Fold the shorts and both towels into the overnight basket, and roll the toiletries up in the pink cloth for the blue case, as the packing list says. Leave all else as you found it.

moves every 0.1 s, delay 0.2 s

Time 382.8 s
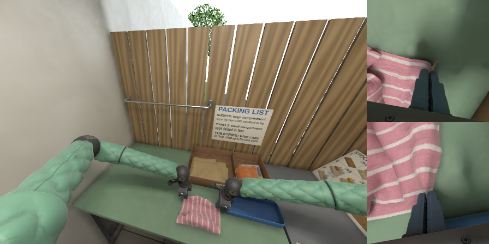C527 R554699359473596507525500597002e666591297 L507699373510599498524500597002e388591364

R499485493503500499500 L499484493503500499500
R498485492503500499500e502493500 L499484493503500499500
R498484491503500499500 L498484492503500499500
R497485490503500499500 L497485490503500500500
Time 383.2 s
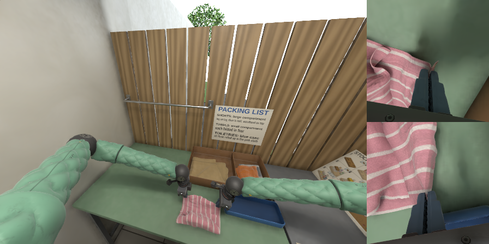C527 R554693357475596510524496597002e668588296 L507693371511599502524496597002e385589363

R497487489503500500500 L497487488503500500500e498493501
R497487488503500500500 L498487487503500499500e498495500
R497488487503500499500 L498488487503500499500
R497490487503500499500 L497490487503500499500
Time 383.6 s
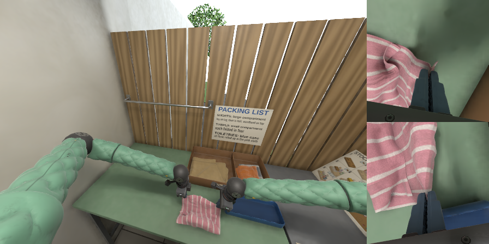C527 R553687353476596514524492597002e670586294 L506687367512599506524491597002e382586362

R496492487503500499500 L496492486503500499500
R496493487 L496493486
R497494487502500500500 L497494487502500500500
R498494487502500500500 L497495487502500500500
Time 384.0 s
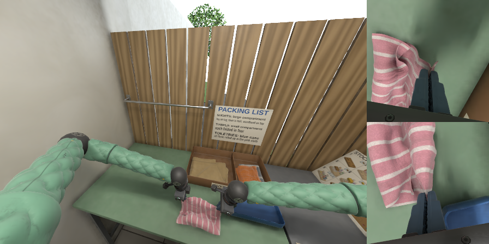C527 R551683348477596519524487596002e672585292 L504684362514599510524487596002e379585361

R498495488502500499500 L497496487502500500500
R497496489502500499500e499499502 L497496488502500500500
R497497490 L497497489
R498498491501500500500 L498498490501500499500
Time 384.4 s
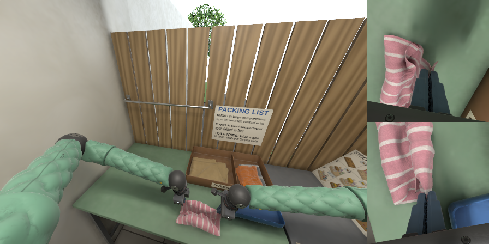C527 R550682343478595521524485596002e673586290 L503682357514598513524484596002e377586360

R499499494501500500500 L499498494
R499499497
hold
L500499499
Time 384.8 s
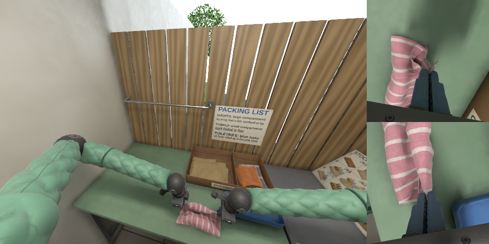C527 R549681341478595522524483596002e674586290 L503681354515598514524483596002e376587359

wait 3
R500499496 L499499496
R499499493 L498499493501500500500e503498502
R498499491501500500500 L497499490e502499501
R498499490 L497499489
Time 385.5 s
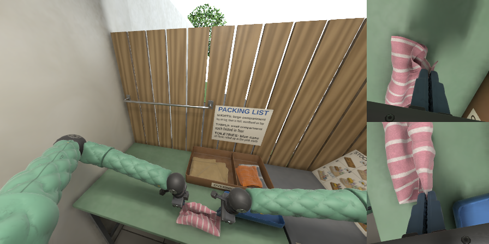C527 R549681340478595522524483596002e674587289 L502681353515598514524483596002e376587359

R498500489501500500500 L497501489501500500500
R498501489 L497501489
R498501488501500500500 L496501488
R498501488 L496501487501501500500
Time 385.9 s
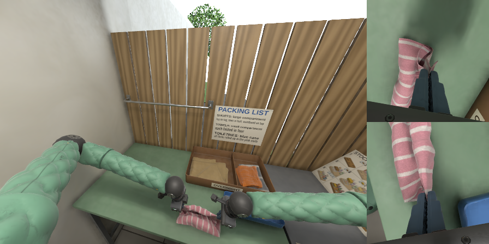C527 R549682337478595523524482595002e674588288 L501682350515598515524482595002e375587358

R498502488501500500500 L497503487
R497504488 L497504487501500500500
R497506488502500499500 L497506488
R498507488e498506501 L497507488501500500500
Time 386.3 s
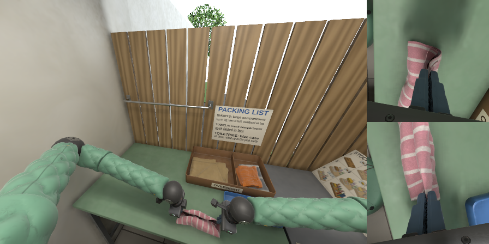C527 R548683332478594524524481595002e675591286 L500683345515598516524481595002e374589357

R498508489 L497508489501500500500
R498508491 L497509490501500500500e503505500
R498509491 L498509491
R498508492 L499508493
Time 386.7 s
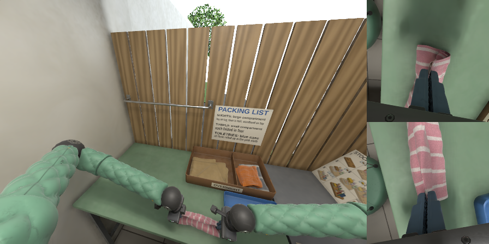C527 R547686328478594526524479595002e674593286 L499686340515597517524480595002e374593356

R498508493501500500500 L499508493
R498508494 L499507494
R499507495 L499507495
R500505497 L499506496
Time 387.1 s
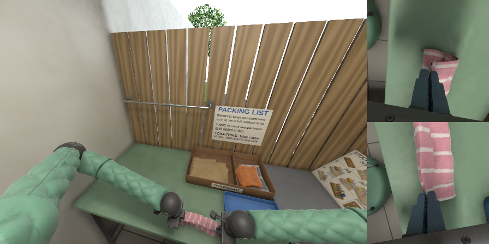C527 R546690325478594526524479595002e674597285 L498690338515597517524479595002e375595356

R500503498
hold
hold
hold
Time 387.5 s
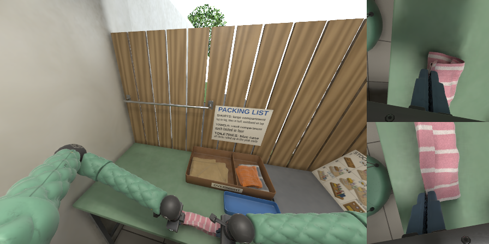C527 R546693324478594526524479595002e673600284 L498693336515597517524479595002e375597355

R500500498 L499500499
R500501497 L499501498
R499502496 L498502497
R499503496 L498503496
R500504496 L498504496
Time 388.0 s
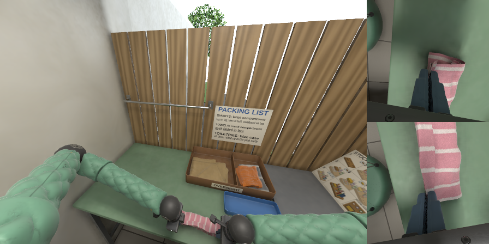C527 R546693323478594526524479595002e673600284 L497694336515597517524479595002e375598355

R500504496 L499504497
R500504497 L499504497
R500504497 L499504497
R500504497 L499504498
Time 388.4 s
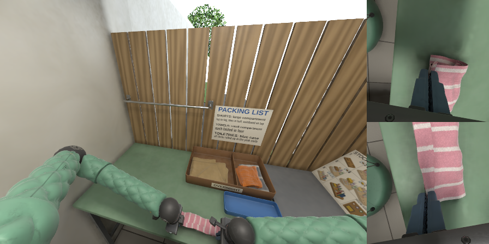C527 R546696322478594526524479595002e673602283 L497696335515597517524479595002e374599354

R500505497 L499504498
R500505498e499499504 L499505498
R499504498e498498506 L500504498
R499502499e499500503 L500503498
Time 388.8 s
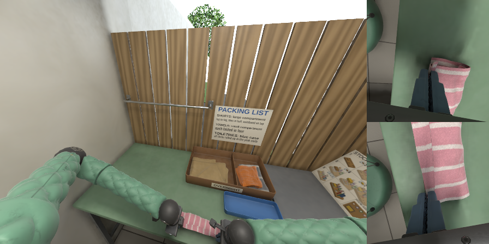C527 R546698321478594526524479595002e673603282 L496698334515597517524479595002e374600354

R500501498
L499500499
hold
hold
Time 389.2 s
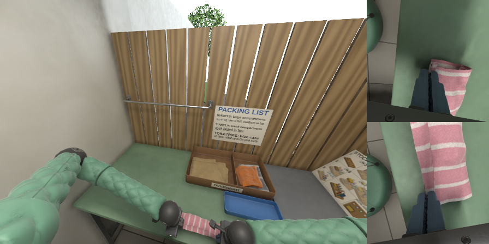C527 R546699321478594526524479595002e673603283 L496699334515597517524479595002e375601353

hold
hold
hold
R500501500499500500500 L501500500
R500502501 L501502500
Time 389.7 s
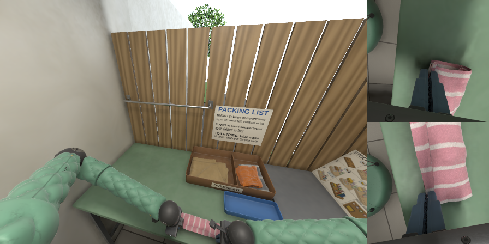C527 R546699321478594526524479595002e673603283 L496699334515597517524479595002e374601353

R500503501 L500503501
R501504501499499500500 L500503501499500500500e503498503
R501504501 L501503501e503497504
R501502501499500501500 L501503501
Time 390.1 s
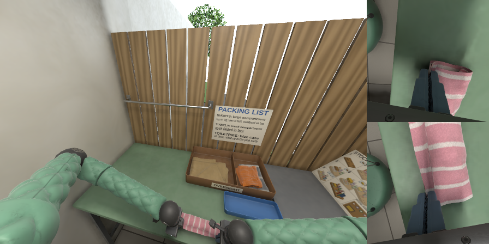C527 R546700321478594525524480595002e672603283 L496701335515597517524480595002e375602353

R500501500
hold
hold
hold
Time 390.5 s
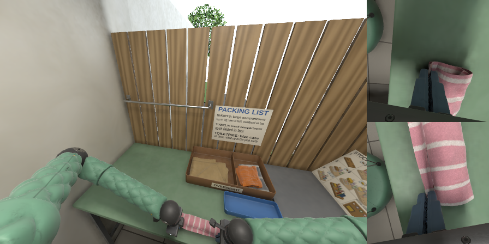C527 R546702322477594524524482595002e672603283 L497702335515598516524480595002e376601354

hold
R500499498500500500513 L499499498500500500513
R500499497
R500499496 L499499497
R499498497 L500498497
R499498497 L500498496
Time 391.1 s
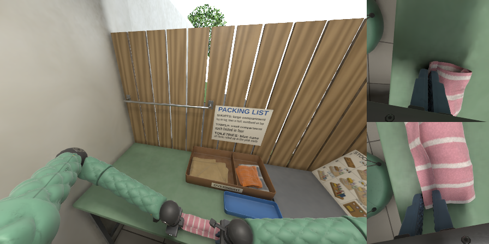C527 R546702322477594524524482595015e672603283 L496702335515598516524480595012e375601354

R499498497
L499499498
hold
hold
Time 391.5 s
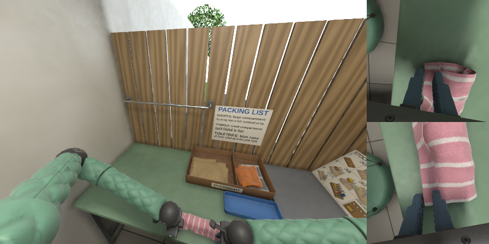C527 R546702321477594524524482595015e672604283 L496702334515598516524480595015e375602354

hold
hold
R499495493499500500500 L499494493498499500500
R499490489497500500505 L497489489496499501505
R499483491496500500500 L497483491495500501500
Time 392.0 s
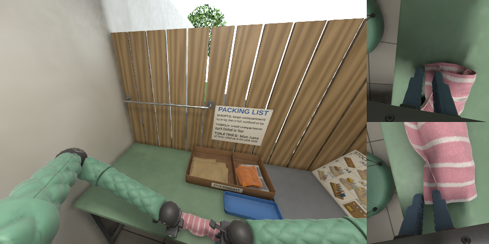C527 R545701321477594524524482595015e672604283 L496702334515598516524481595015e375602354

R499479496495500501511e502482508 L499480496495500501510
R499478499495500501500 L501478500495500502500
R500480502495500500508 L501478502495501502504e502482508
R499484503496500499500 L497479505e498480505
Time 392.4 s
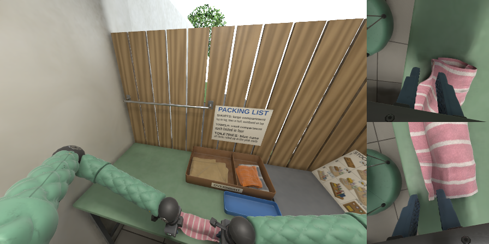C527 R545694318476596518524488596026e673600284 L495695331513599509524488596025e373598354

R497487504497500498508 L494481510498501501503
R493489507498501497500 L489482515
R490490509498501497509 L486483520499501501504
R488491510498500496500 L483483525499501501500
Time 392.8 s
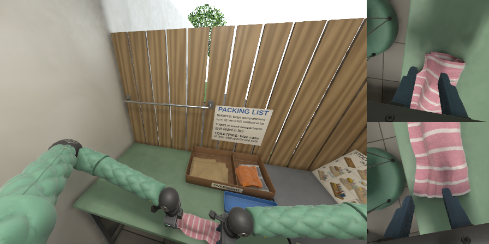C527 R544688320478597513524493597042e673594288 L494686335512599504525493597032e372591355

R487492511497500496509 L482485528498501501504
R487495512497500496500 L483486529498501501500
R487496511497500496504e481495526 L485486530499501501500
R488498510498500497500e481496523 L489487528499501501500
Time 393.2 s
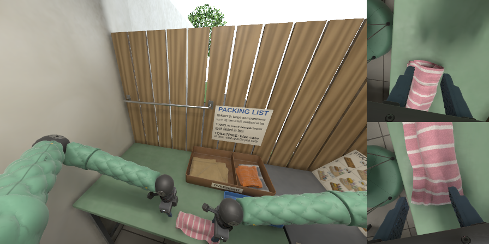C527 R539685325484598509524495597060e667593297 L487680346510599502527495596040e365582352

R490498510499500497504 L492487527499502501500
R491499508499500497500 L493488526500502501500e500487502
R490500508498500497505 L494488527500502501500
R490500508498500497500 L495489527
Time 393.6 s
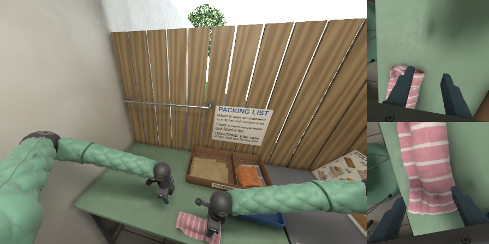C527 R534685329489599506524497597068e660591306 L482675358509600500529497596040e360576349

R491499508499500497503 L495490526499501501500
R491500507499500497500 L496491526
R491501507499500497504 L497492525500502501500
R491501507499500497500 L498492525
